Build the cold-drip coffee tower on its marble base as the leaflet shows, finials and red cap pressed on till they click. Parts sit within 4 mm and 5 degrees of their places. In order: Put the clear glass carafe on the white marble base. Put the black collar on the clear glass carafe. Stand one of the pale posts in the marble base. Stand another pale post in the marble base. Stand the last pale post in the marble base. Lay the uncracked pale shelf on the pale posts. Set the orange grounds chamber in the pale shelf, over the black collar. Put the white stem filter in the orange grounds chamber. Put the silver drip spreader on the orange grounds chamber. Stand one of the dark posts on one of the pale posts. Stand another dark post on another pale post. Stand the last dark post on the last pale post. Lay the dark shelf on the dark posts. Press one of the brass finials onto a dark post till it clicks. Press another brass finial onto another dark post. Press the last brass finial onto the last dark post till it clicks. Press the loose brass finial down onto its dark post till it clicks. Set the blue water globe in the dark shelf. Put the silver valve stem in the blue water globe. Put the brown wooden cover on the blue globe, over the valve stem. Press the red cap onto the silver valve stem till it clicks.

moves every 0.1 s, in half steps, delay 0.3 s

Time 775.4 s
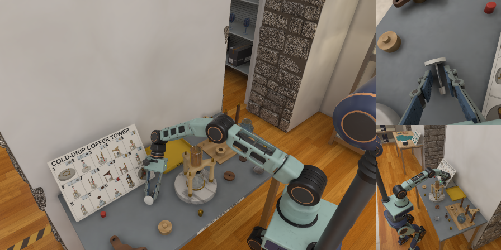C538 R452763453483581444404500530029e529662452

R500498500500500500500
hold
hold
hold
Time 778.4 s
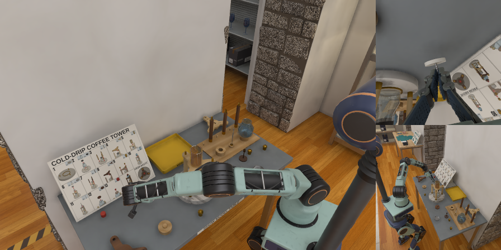C538 R451750443507576564401500510004e518650378

R497512485537494497500
R498512483535494498500
R497510487530494499500
R498510493524496499500
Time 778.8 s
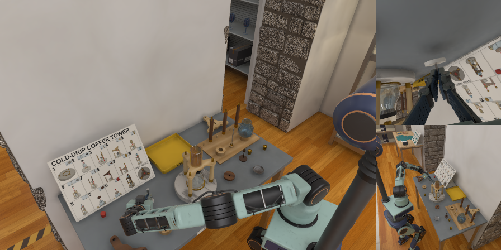C538 R451753440506555583400500507004e518665364

R501516496
R501524496
R500526497500500500500
R500524500
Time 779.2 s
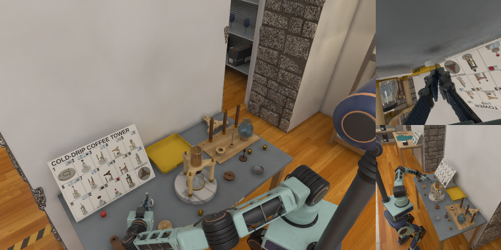C538 R450755437504537593400500504004e520681357

R500514500
hold
hold
R500500500
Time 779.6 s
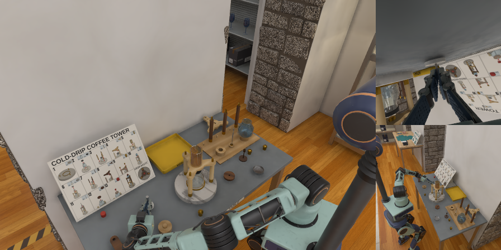C538 R450760437504536593400500504004e520686358

R500500500500500500521
hold
hold
hold
hold
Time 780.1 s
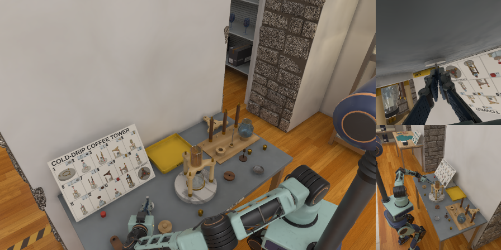C538 R450760437503536593400500504005e520686358

hold
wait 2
R500468500
R499434502
R499414504
